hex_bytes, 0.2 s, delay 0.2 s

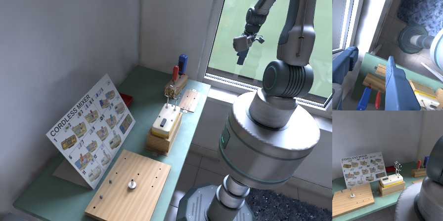R 469 602 1133, 1 100 1, -21 1 -98, 69. Base. Camera 1661, 7 66 75, 99 -10 0

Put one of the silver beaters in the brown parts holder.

6949D77DB80180580E7D2800800800
